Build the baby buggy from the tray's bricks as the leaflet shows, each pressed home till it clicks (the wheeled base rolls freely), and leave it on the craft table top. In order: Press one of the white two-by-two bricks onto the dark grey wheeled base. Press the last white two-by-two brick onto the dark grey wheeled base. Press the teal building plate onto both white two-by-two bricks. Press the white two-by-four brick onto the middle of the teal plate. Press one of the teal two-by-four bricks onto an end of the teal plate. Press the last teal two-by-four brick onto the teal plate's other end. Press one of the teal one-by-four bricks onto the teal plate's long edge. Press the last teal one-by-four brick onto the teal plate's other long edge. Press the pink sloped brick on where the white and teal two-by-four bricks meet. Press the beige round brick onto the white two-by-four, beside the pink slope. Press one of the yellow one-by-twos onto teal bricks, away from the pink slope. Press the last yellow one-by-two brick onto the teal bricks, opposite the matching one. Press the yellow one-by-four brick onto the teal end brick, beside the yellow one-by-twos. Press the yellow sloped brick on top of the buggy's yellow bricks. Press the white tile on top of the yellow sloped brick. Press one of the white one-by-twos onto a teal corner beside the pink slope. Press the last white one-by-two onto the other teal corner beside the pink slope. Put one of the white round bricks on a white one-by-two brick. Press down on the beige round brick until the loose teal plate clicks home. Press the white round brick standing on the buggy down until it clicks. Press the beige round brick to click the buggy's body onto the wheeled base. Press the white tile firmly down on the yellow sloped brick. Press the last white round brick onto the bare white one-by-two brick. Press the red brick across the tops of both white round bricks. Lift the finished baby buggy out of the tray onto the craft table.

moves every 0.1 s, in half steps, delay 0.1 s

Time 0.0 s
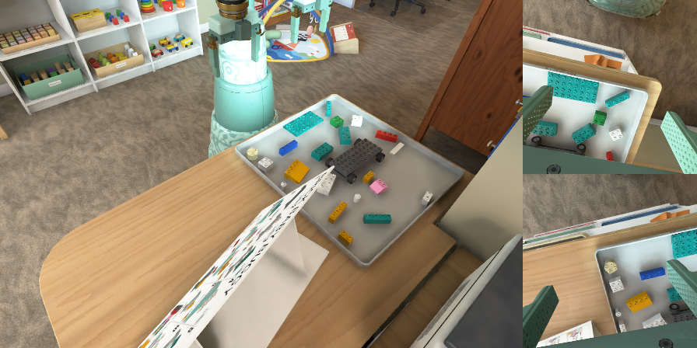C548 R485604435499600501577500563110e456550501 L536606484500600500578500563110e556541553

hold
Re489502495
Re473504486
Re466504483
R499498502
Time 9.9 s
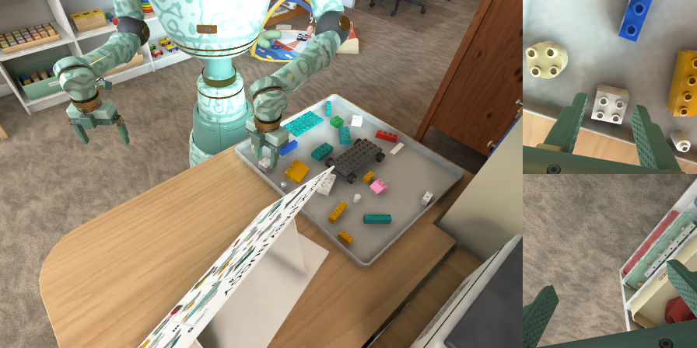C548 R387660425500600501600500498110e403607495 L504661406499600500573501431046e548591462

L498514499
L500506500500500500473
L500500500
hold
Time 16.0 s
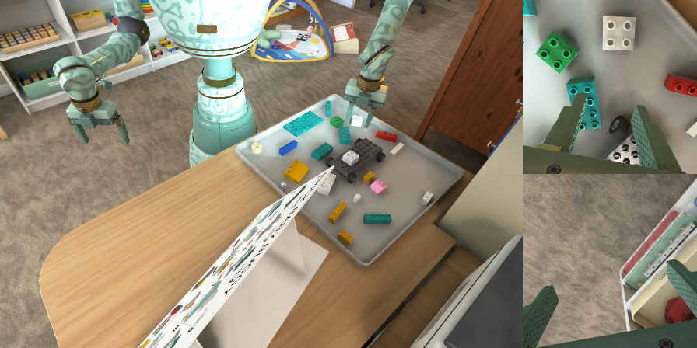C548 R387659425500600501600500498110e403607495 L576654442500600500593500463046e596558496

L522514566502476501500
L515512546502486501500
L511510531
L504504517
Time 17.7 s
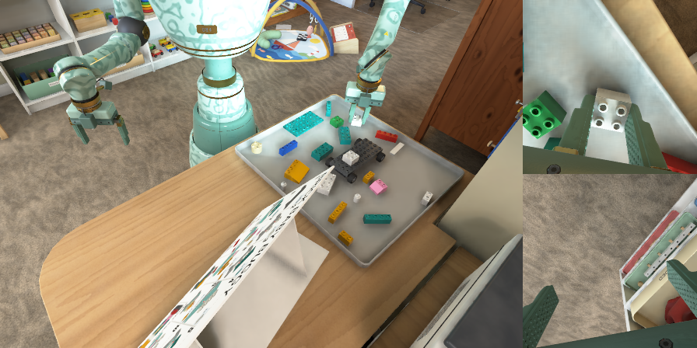C548 R387660425500600501600500498110e403607495 L580664456500600500598500478030e597556502

L500482496
L499466487500502500500
L495458461500514500500
L492458431500530500500
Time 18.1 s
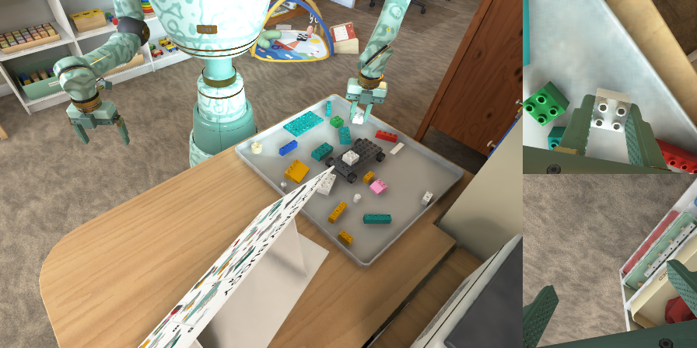C548 R387660425500600501600500498110e403607495 L580659454500600500597500476030e598553501

L490464407500544500500
L487470392500554500500
L487482392498556499500
L488490399498552499500
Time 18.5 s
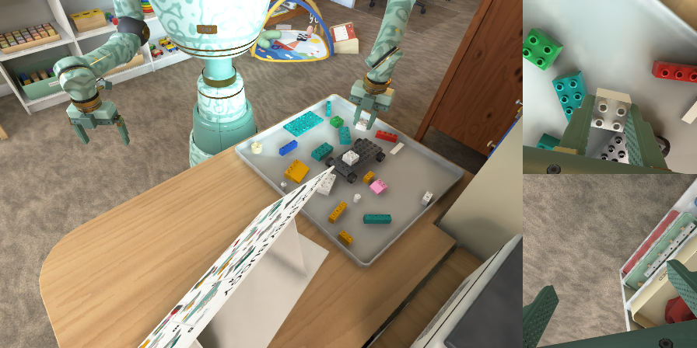C548 R387660425500600501600500498110e403607495 L577652434499600501584501445030e595559496

L488496415498542499500
L490500431498532499500
L493506454499518497500
L498508473
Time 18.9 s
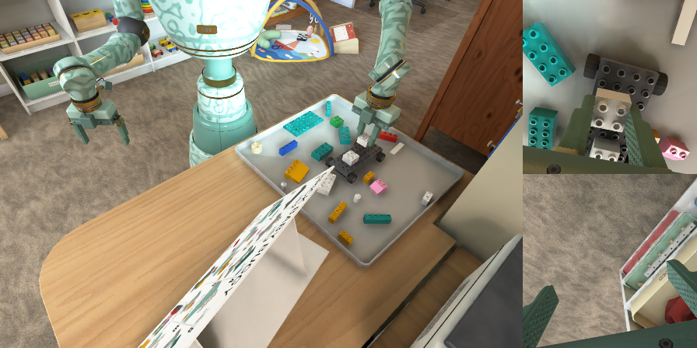C548 R387660424500600501600500498110e403607495 L575652417499600500565501424030e588570485

L498504488
L499502497
L500500500
hold
hold
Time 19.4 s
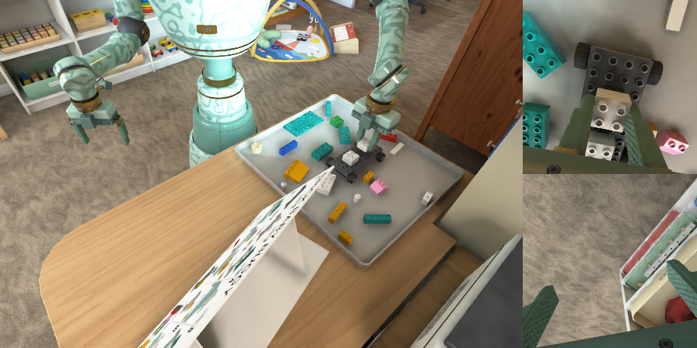C548 R387660425500600501600500498110e403607495 L575653414500600500564500423030e585572482

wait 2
L501500503
hold
L502500501
hold
L500498500
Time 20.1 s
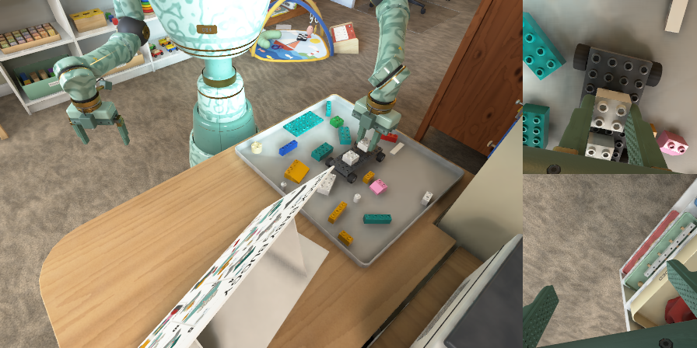C548 R387660425500600501600500498110e403607495 L575653415500600500564500423030e585572482

L500500500
L501506503500502500500
L500514504
L500512504
L500508500
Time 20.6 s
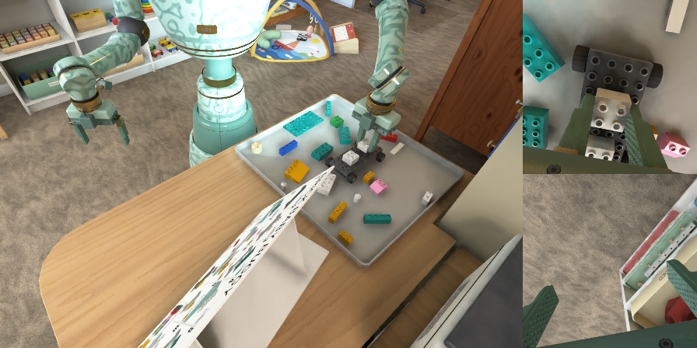C548 R387660425500600501600500498110e403607495 L575654415500600500564500423030e585573482

L502504496
L504504495
L503508497
L502514501500500500500
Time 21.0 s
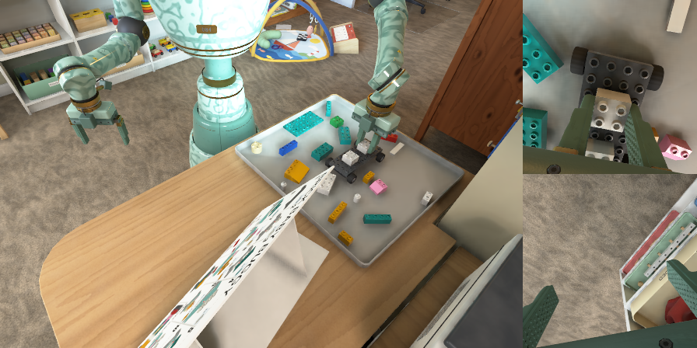C548 R387660425500600501600500498110e403607495 L575655415499600500564501423030e584573481

L501520503
L501524503
hold
hold
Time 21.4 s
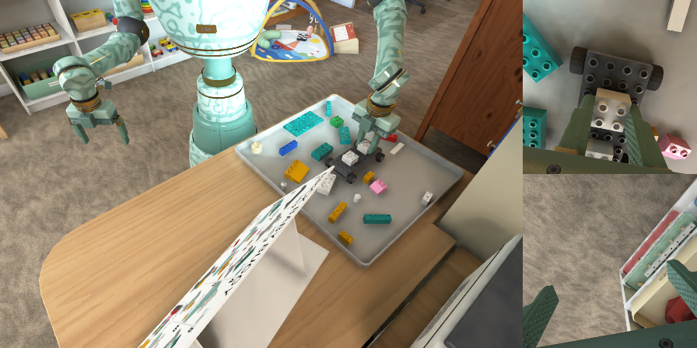C548 R387660425500600501600500498110e403607495 L575655414499600500564500423030e584574481

L503510503
L502496505
L498494504
L495496502
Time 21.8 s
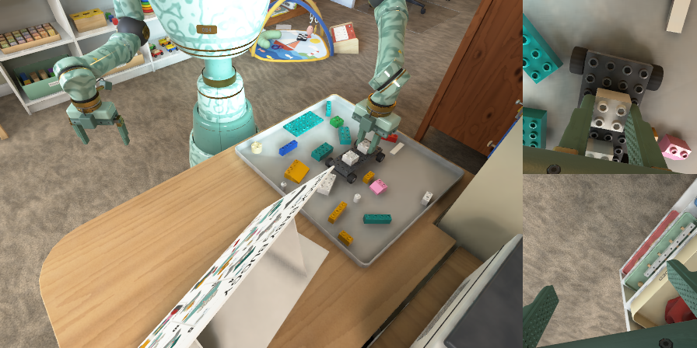C548 R387660424500600501600500498110e403608495 L576655415499600500564501423030e585573482

L496502500
L498504499
L503504497
L504504495
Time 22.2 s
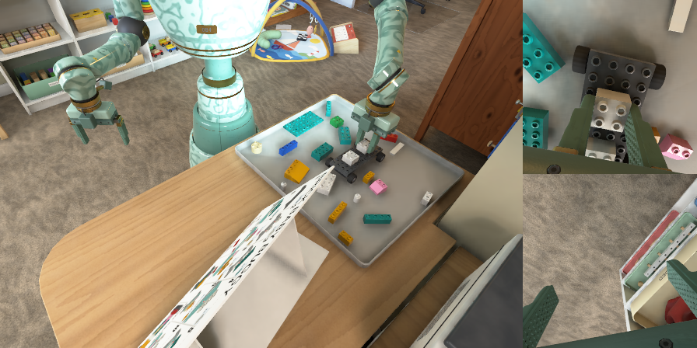C548 R387660425500600501600500498110e403608495 L575655415499600500564500423030e585573481

L503508497
L502512501
L502516501
L502518501
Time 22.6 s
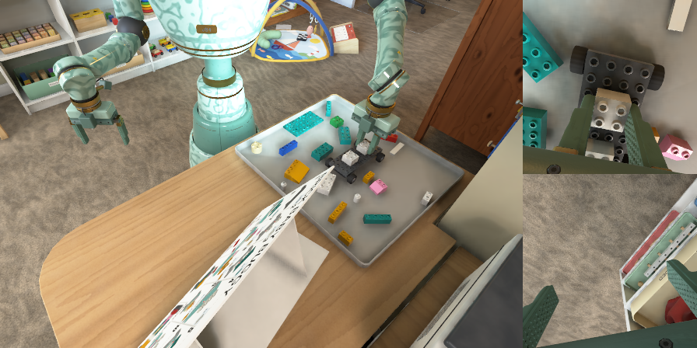C548 R387660425500600501600500498110e403607495 L575656414499600500564501423030e584574481

L501516503
hold
hold
hold
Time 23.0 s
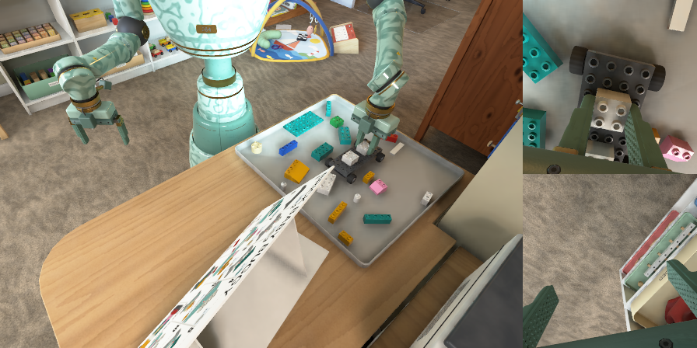C548 R387660425500600501600500498110e403607495 L575656414499600500564501423030e584574481

L501508503
L501500503500500500510
L499498502500500500507
hold
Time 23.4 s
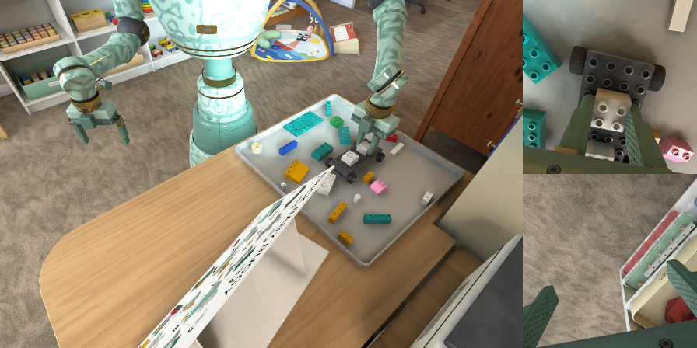C548 R387660425500600501600500498110e403608495 L575656415499600500564501423032e584574481

L500498500
L502496501
L499482502
L492468508
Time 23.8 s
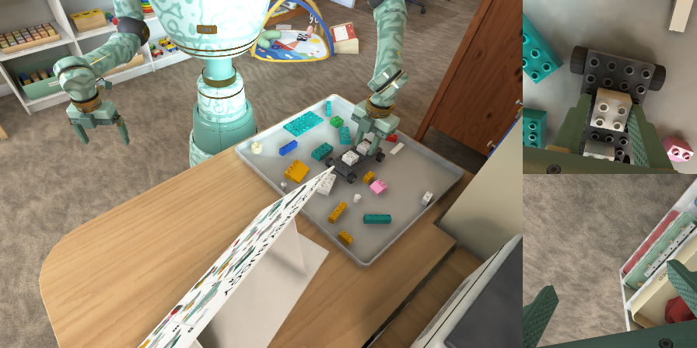C548 R387660425500600501600500498110e403608495 L575655415499600500564501423037e585573481

L470464529503500503500
L450472553508500508500
L430492573512500512500
L419510583518500514478
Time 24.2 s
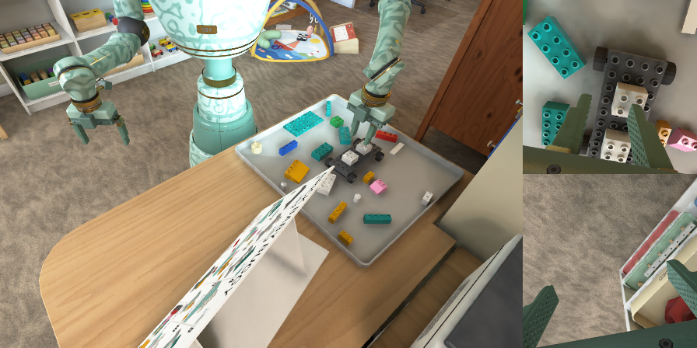C548 R387660425500600501600500498110e403607495 L570649420497600502564503423037e588569485

L413520587521500517500
L415522588521500517500
L419522585519498517500
L424520577517498516500
